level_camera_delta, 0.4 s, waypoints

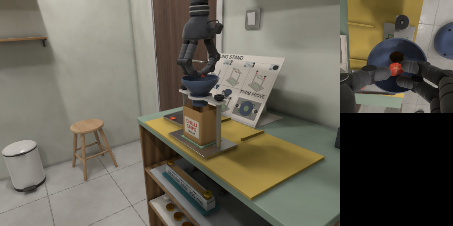R 90 139 736, 0 100 1, -82 0 -57, 14, tips 0 -22 159, 15 18 161, -15 11 161. Base. Camera 386, -2 34 94, 100 5 0

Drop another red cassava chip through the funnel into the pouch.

R500501500499500500498t500501500i500499500m500499500 B500500500
